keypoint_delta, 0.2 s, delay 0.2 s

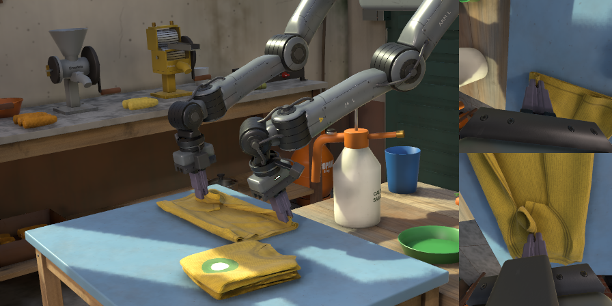R -100 519 1671, 12 99 8, -82 15 -55, 3. L 97 522 1480, 28 94 20, -78 34 -53, 4. Base. Camera 1337, -1 24 97, 100 6 0

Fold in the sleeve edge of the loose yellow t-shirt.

R495500497528496519474505482 L495500497475511484526489518
